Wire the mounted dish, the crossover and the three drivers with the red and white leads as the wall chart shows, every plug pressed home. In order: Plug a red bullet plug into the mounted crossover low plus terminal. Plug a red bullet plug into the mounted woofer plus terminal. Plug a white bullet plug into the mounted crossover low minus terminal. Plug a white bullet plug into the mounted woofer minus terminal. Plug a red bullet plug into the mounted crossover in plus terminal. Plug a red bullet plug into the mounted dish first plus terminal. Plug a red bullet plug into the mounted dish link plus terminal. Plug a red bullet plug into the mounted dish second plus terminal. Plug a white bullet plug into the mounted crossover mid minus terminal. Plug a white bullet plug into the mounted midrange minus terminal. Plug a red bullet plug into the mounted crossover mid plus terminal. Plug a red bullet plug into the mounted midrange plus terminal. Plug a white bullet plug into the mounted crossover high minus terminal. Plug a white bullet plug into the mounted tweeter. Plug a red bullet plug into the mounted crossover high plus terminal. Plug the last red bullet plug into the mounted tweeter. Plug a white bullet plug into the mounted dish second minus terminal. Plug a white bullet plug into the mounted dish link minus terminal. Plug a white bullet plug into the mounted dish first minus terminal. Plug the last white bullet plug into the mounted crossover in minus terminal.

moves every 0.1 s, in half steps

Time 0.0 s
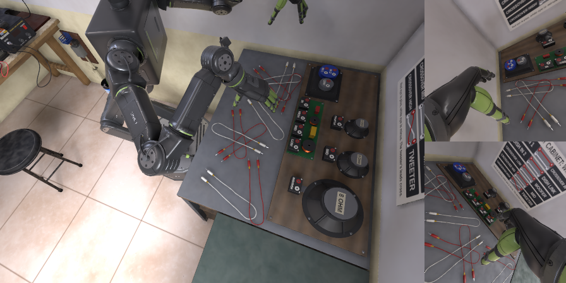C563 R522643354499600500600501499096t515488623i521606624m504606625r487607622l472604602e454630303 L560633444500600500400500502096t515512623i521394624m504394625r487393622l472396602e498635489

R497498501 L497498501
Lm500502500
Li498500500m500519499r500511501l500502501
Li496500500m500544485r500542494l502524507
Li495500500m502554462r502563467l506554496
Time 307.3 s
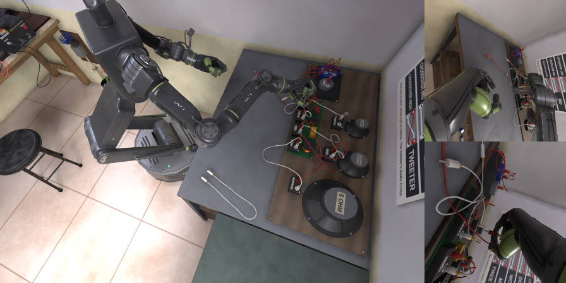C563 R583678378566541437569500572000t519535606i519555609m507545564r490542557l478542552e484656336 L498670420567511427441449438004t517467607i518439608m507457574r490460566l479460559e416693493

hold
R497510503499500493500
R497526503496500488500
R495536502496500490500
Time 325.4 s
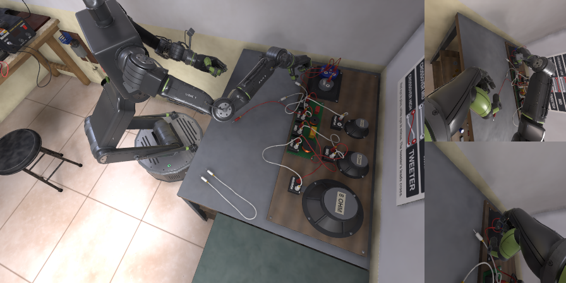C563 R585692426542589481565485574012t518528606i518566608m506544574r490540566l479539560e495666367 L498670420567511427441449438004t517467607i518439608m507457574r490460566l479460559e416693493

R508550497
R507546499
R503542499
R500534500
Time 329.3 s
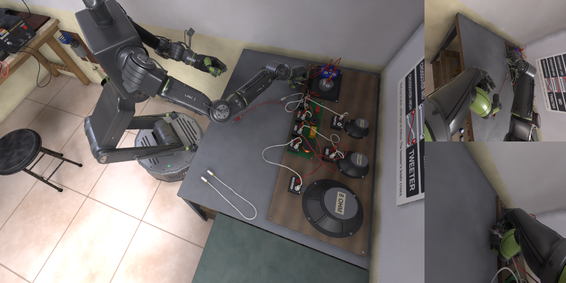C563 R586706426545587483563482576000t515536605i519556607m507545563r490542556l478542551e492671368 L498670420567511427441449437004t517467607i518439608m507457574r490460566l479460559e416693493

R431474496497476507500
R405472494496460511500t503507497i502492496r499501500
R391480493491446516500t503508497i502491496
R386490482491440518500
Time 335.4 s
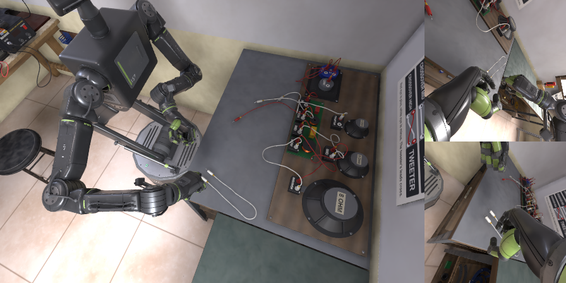C563 R464691294517598488555500584011t518528607i518565607m507544574r490540566l478539559e373650285 L455670329488511401414449505004t517467607i518439608m507457574r490460566l479460559e458693439

B498494415
B498493416
B499493419
B499493420
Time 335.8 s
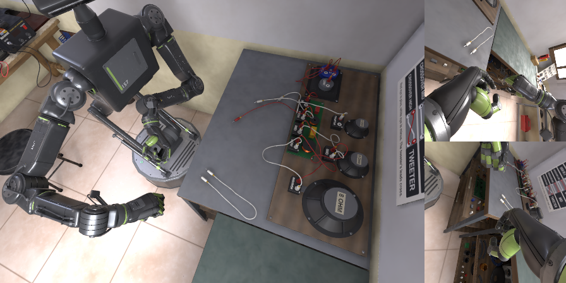C563 R430691277514598484574500568011t518528607i518565607m507544574r490540566l478539559e339650290 L430670313464511408418449526004t517467607i518439608m507457574r490460566l479460559e460693419

B499494425
B498494428
B498495432
B499495435
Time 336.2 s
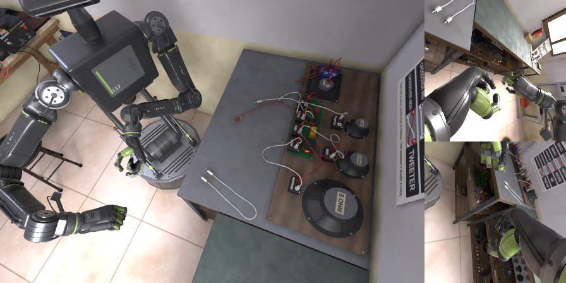C563 R397691269510598482587501550011t518528607i518565607m507544574r490540566l478539559e312650302 L405670305445511418426449543004t517467607i518439608m507457574r490460566l479460559e457693402

B499495441
B499496446
B499496451
B500497457
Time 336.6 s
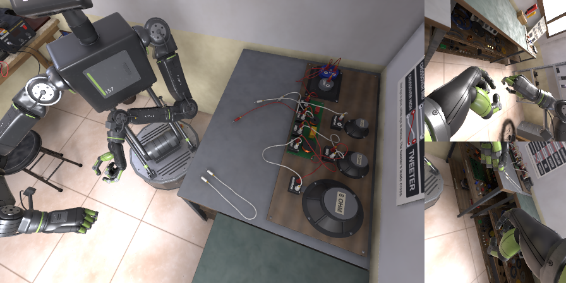C563 R372691268507598481594500535011t518528607i518565607m507544574r490540566l478539559e293650315 L386670302432511428434449555004t517467607i518439608m507457574r490460566l479460559e453693389

B500497463
B500497470
B499498476
B499499483
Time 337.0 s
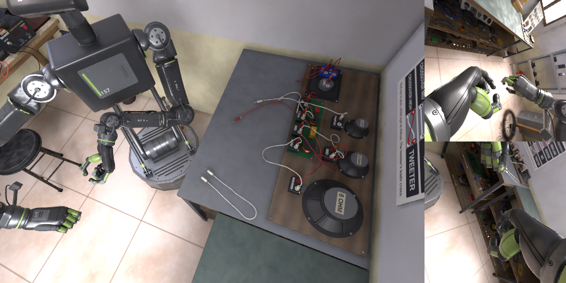C563 R358691269505598480597500526011t518528607i518565607m507544574r490540566l478539559e283650324 L374670302425511435439449561004t517467607i518439608m507457574r490460566l479460559e450693382

B500499490
hold
R502498501
hold
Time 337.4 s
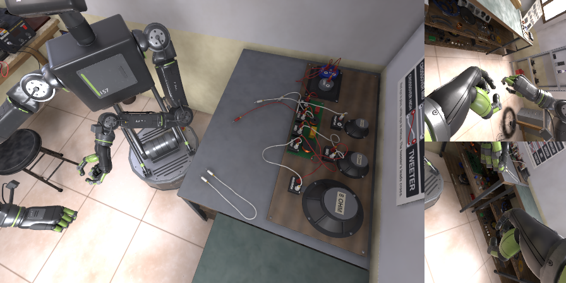C563 R355691270504598480597501524011t518528607i518565607m507544574r490540566l478539559e282650325 L372670302424511436440449562004t517467607i518439608m507457574r490460566l479460559e449693381

hold
L505498504501500498500t500502500i500498500
L526498510506498491500t500504500i499496500e524486488
L555498520512496486500t500504500e542478487
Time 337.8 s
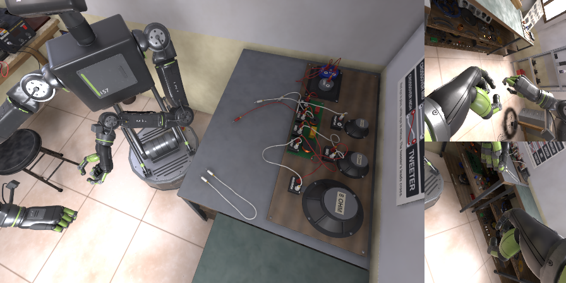C563 R355691270504598480597501524011t518528607i518565607m507544574r490540566l478539559e282650325 L374670303425515436439449560007t517469606i518437608m507457574r490460566l479460559e451692380

L586500526520496478500e556476490
L614500529527494470500e570468492
L627500523527494470500e585454493
L630498514526496472500e588452501
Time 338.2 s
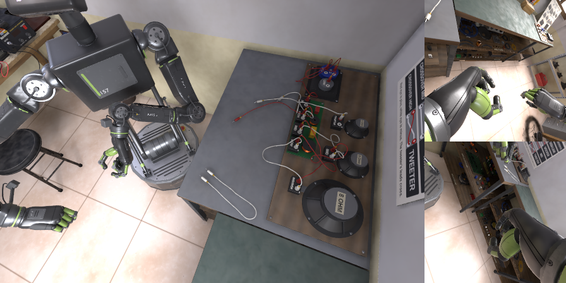C563 R355691270504598480597501524011t518528607i518565607m507544574r490540566l478539559e282650325 L396672308432539437427452549010t517471606i517435608m507457574r490460566l479460559e466685379

L633500508527498476500e583458514
L631500506525500482500e579462528
L632500504523500486500e576464537
L632500504520500489500e571466544
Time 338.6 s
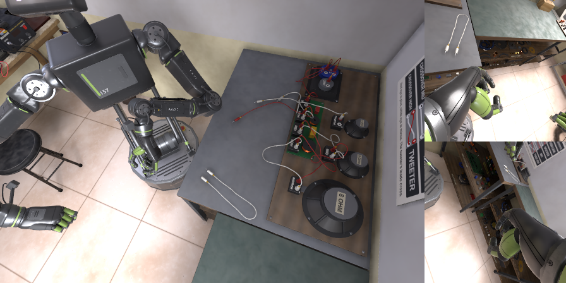C563 R355691270504598480597501524011t518528607i518565607m507544574r490540566l478539559e282650325 L425673310439559446420455541010t517471606i517435608m507457574r490460566l479460559e484676385

L631500506518500492500e568468551
L633500508517502496500e563468558
L631502512515502500500e556470564
L631504518513502501500
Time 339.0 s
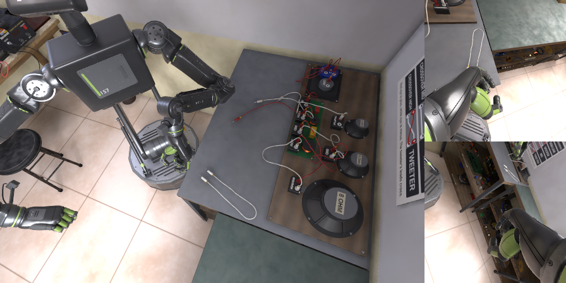C563 R355691270504598480597501524011t518528607i518565607m507544574r490540566l478539559e282650325 L452674312441567455420453536010t517471606i517435608m507457574r490460566l479460559e497670397

L632504525510504502500
L630504531507504503500
L627504538506504507500e527486571
L626506546503506508500
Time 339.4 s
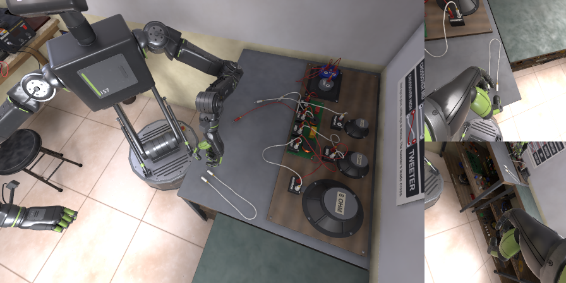C563 R355691270504598480597501524011t518528607i518565607m507544574r490540566l478539559e281650325 L480675318437567461422448535010t517471606i517435608m507457574r490460566l479460559e505665413

L622508551501506507500
L619506557500506506500
L616508564498506506500
L612508571496506505500
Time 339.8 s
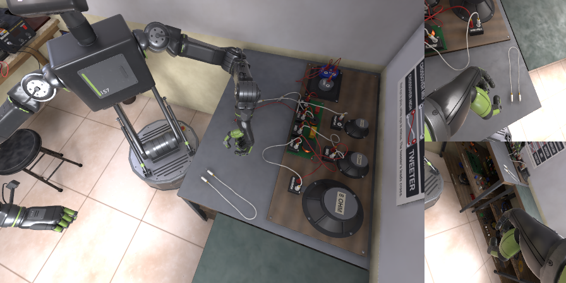C563 R355691270504598480597501524011t518528607i518565607m507544574r490540566l478539559e281650325 L505677330431564465427443539010t517471606i517435608m507457574r490460566l479460559e509661428

L609508578492506503500
L602508584490506503500
L598510589491506501500
L594510592490506498500
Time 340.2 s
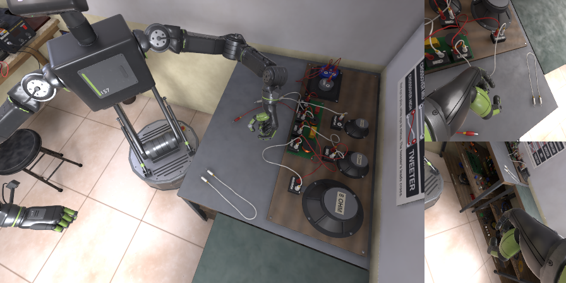C563 R355691270504598480597501524011t518528607i518565607m507544574r490540566l478539559e281650325 L528679347428559464431444546010t517471606i517435608m507457574r490460566l479460559e509656442

L589510594489506496500
L586510597490506494500
L581510599489506491500
L577510602488508487500
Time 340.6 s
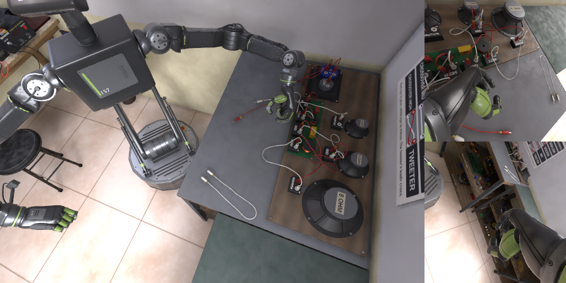C563 R355691270504598480597501524011t518528607i518565607m507544574r490540566l478539559e281650325 L546681368429559461431452554010t517471606i517435608m507457574r490460566l479460559e508652452

L576510606490508483500
L573510607491510479500
L564510603491510475500
L556510596493512469500
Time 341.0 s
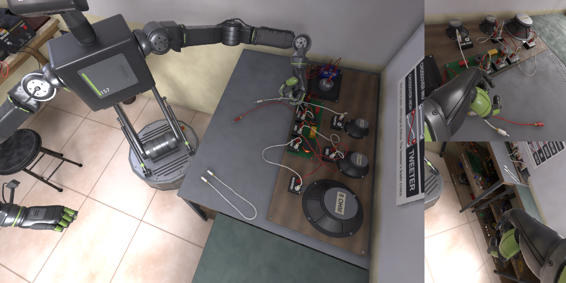C563 R355691270504598480597501524011t518528607i518565607m507544574r490540566l478539559e282650325 L562684390436566460428467561010t517471606i517435608m507457574r490460566l479460559e507650455

L552510590496514462500
L548510580500518457500
L538510565502520451500
L532508550503522450500
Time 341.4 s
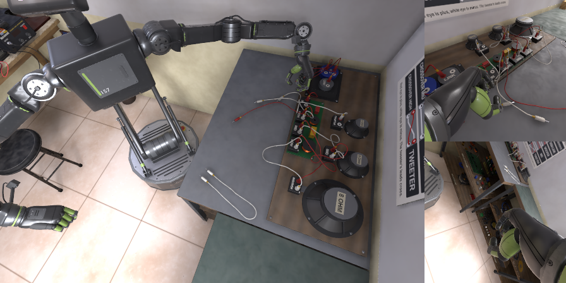C563 R355691270504598480597501524011t518528607i518565607m507544574r490540566l478539559e281650325 L573688408455582465429491570010t517471606i517435608m507457574r490460566l479460559e507649458

L520506532505518461500
L512502518504512474500
L504500506503508486500
L502500501500504494500
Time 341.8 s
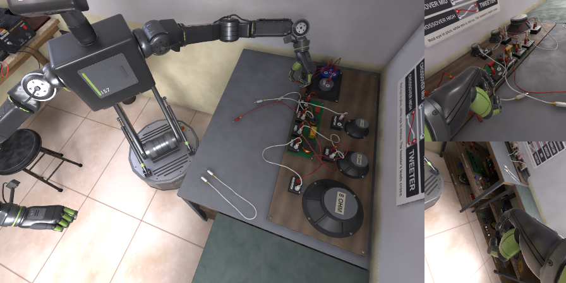C563 R355690270504598480597501524011t518528607i518565607m507544574r490540566l478539559e282650325 L577689413470591471436503577010t517471606i517435608m507457574r490460566l479460559e505650461

L500498500
hold
hold
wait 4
L497498497
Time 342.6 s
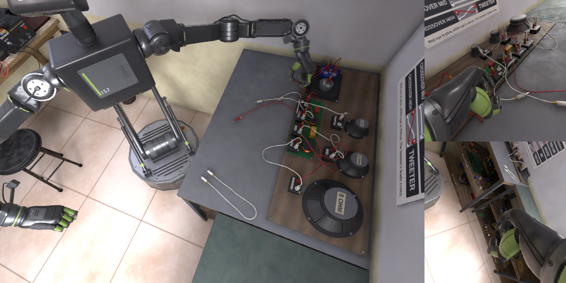C563 R355691270504598480597501524011t518528607i518565607m507544574r490540566l478539559e282650325 L577689413471591471436504577010t517471606i517435608m507457574r490460566l479460559e505650461

hold
hold
hold
L481498488507500503500
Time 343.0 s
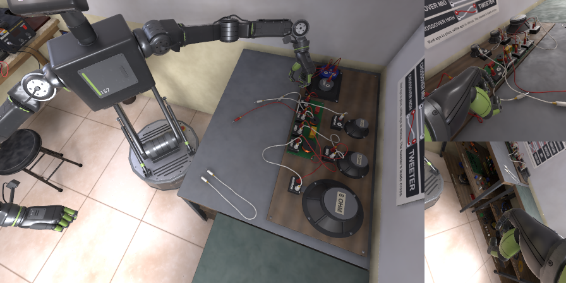C563 R355691270504598480597501524011t518528607i518565607m507544574r490540566l478539559e282650325 L577689413471591471436504577010t517471606i517435608m507457574r490460566l479460559e505650461

L460498475511502509500
L434496456511506511500
L411494442506508511500
L397494441501508509500e465536533
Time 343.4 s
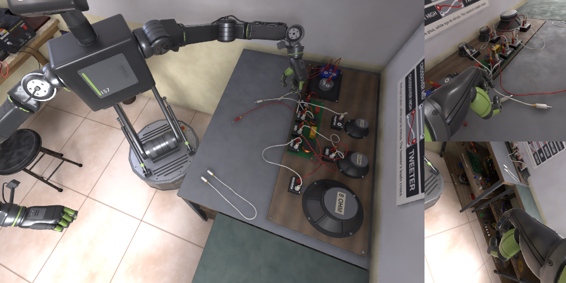C563 R355691270504598480597501524011t518528607i518565607m507544574r490540566l478539559e282650325 L564689405464591479439494579010t517471606i517435608m507457574r490460566l479460559e501654465

L392492446493506506500e458544535
L391492449489506500500
L388494452488506497500
L383496453489504496500
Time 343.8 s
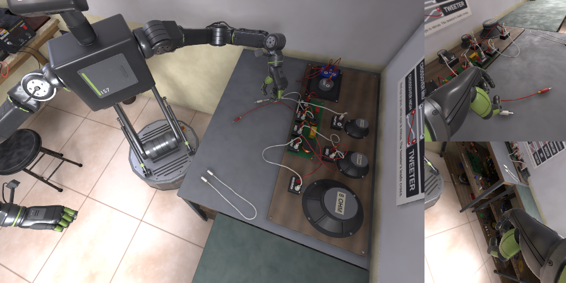C563 R355691270504598480597501524011t518528607i518565607m507544574r490540566l478539559e282650325 L541688394463590475442499582010t517471606i517435608m507457574r490460566l479460559e491665472

L385502454492504493500
L409508463497504492500
L443510477500504494500e478510513
L470508488e490502509
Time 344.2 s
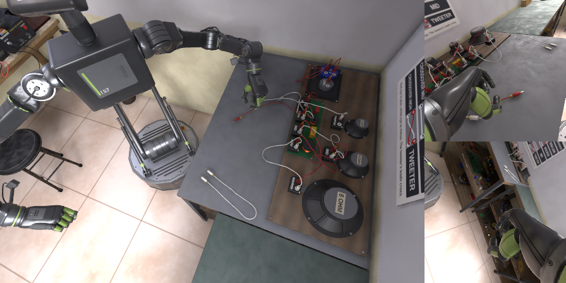C563 R355691270504598480597501524011t518528607i518565607m507544574r490540566l478539559e282650325 L522689387468591474444504583010t517471606i517435608m507457574r490460566l479460559e482671476

L489504496
L496502499500500500500
hold
hold
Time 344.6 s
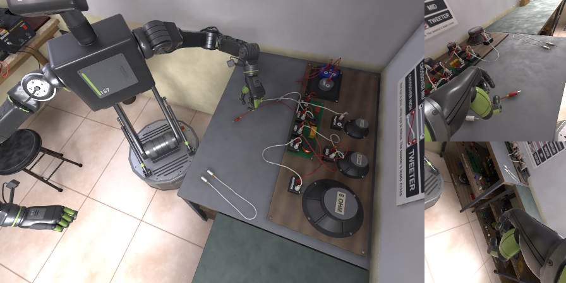C563 R355691270504598480597501524011t518528607i518565607m507544574r490540566l478539559e282650325 L521690386468591474444504583010t517471606i517435608m507457574r490460566l479460559e482671477

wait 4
L502500501
hold
hold
hold
L486518488
L470536477
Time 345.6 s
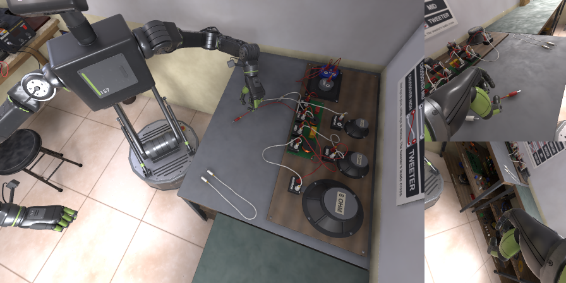C563 R355691270504598480597501524011t518528607i518565607m507544574r490540566l478539559e282650325 L520692385468591474444504583010t517471606i517435608m507457574r490460566l479460559e481672477

L464542472500498500500
L466540473
L475540481
L489536491
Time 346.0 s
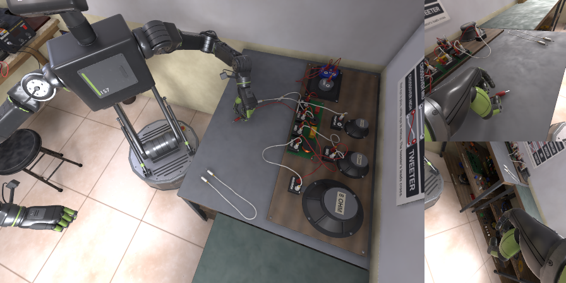C563 R355691270504598480597501524011t518528607i518565607m507544574r490540566l478539559e282650325 L513701380468591474444504582010t517471606i517435608m507457574r490460566l479460559e478675476

L497530497
L498524499t500495500i501505500
L500516500
L500514500500500500500i501505500
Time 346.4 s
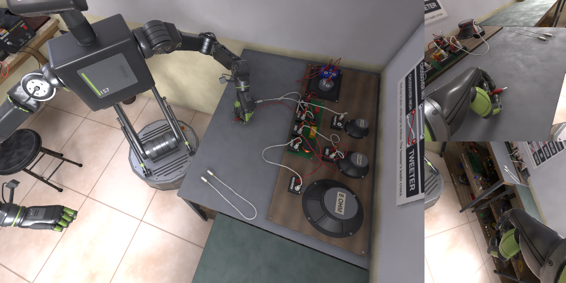C563 R355690270505598480597501524011t518528607i518565607m507544574r490540566l478539559e282650325 L513705380468591474443504582005t518468606i518438608m507457574r490460566l479460559e477677476

Li500505500
Li500505500
Lt499499501i501505500
Lt499502501i500501500
